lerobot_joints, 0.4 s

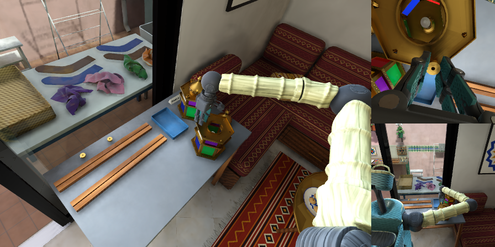R joints 104 72 65 108 -90 -78 -152, 662 -466 205, 0 0 -100, -13 99 0, 21. Torso joints 762. Base. Camera 278 83 948, 42 -48 -77, -63 -76 13
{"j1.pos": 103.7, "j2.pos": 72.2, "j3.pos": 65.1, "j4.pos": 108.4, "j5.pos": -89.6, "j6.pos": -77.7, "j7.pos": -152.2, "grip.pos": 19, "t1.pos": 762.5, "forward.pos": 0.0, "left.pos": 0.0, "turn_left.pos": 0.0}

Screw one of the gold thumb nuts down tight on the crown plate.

{"j1.pos": 103.3, "j2.pos": 71.9, "j3.pos": 64.6, "j4.pos": 108.2, "j5.pos": -89.9, "j6.pos": -76.8, "j7.pos": -152.1, "grip.pos": 16, "t1.pos": 762.5, "forward.pos": 0.0, "left.pos": 0.0, "turn_left.pos": 0.0}
